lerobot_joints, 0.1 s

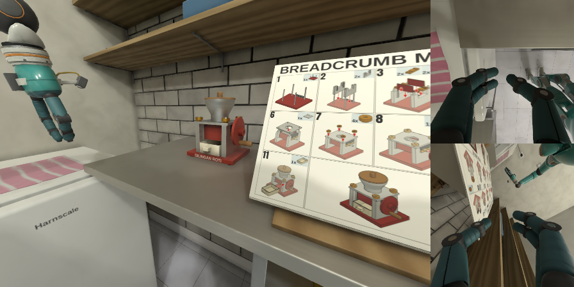R joints 35 91 -37 66 8 96 20, 416 -430 241, 17 99 4, -86 12 50, 36, tips 0 -28 145, 12 26 147, -12 26 146. L joints 61 104 -52 102 -76 78 -87, 409 480 124, 14 -4 -99, -24 -97 0, 13, tips 0 16 145, 12 -15 147, -12 -15 146. Torso joints 481. Base. Head 18 14. Camera 197 29 187, 92 30 -24, 31 -95 0
{"right_j1.pos": 34.8, "right_j2.pos": 90.6, "right_j3.pos": -37.2, "right_j4.pos": 65.8, "right_j5.pos": 8.3, "right_j6.pos": 96.0, "right_j7.pos": 19.7, "right_grip.pos": 29, "right_thumb_x.pos": 0.0, "right_thumb_y.pos": -27.7, "right_thumb_z.pos": 145.2, "right_index_x.pos": 11.5, "right_index_y.pos": 25.8, "right_index_z.pos": 146.5, "right_middle_x.pos": -11.5, "right_middle_y.pos": 25.7, "right_middle_z.pos": 146.5, "left_j1.pos": 60.7, "left_j2.pos": 104.0, "left_j3.pos": -51.5, "left_j4.pos": 102.1, "left_j5.pos": -75.6, "left_j6.pos": 78.2, "left_j7.pos": -87.2, "left_grip.pos": 10, "left_thumb_x.pos": 0.0, "left_thumb_y.pos": 15.7, "left_thumb_z.pos": 145.3, "left_index_x.pos": 11.5, "left_index_y.pos": -14.6, "left_index_z.pos": 146.6, "left_middle_x.pos": -11.5, "left_middle_y.pos": -14.6, "left_middle_z.pos": 146.2, "t1.pos": 480.9, "forward.pos": 0.0, "left.pos": 0.0, "turn_left.pos": 0.0, "pan.pos": 18.1, "tilt.pos": 14.0}

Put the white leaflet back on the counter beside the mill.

{"right_j1.pos": 47.2, "right_j2.pos": 80.9, "right_j3.pos": -39.3, "right_j4.pos": 50.2, "right_j5.pos": 0.8, "right_j6.pos": 100.8, "right_j7.pos": 26.0, "right_grip.pos": 29, "right_thumb_x.pos": 0.0, "right_thumb_y.pos": -28.4, "right_thumb_z.pos": 145.1, "right_index_x.pos": 11.5, "right_index_y.pos": 25.2, "right_index_z.pos": 146.5, "right_middle_x.pos": -11.5, "right_middle_y.pos": 25.5, "right_middle_z.pos": 146.7, "left_j1.pos": 60.7, "left_j2.pos": 104.1, "left_j3.pos": -51.6, "left_j4.pos": 102.1, "left_j5.pos": -75.6, "left_j6.pos": 78.2, "left_j7.pos": -87.3, "left_grip.pos": 11, "left_thumb_x.pos": 0.0, "left_thumb_y.pos": 15.8, "left_thumb_z.pos": 145.3, "left_index_x.pos": 11.5, "left_index_y.pos": -14.3, "left_index_z.pos": 146.3, "left_middle_x.pos": -11.5, "left_middle_y.pos": -14.4, "left_middle_z.pos": 146.0, "t1.pos": 480.9, "forward.pos": 0.0, "left.pos": 0.0, "turn_left.pos": 0.0, "pan.pos": 18.1, "tilt.pos": 14.0}
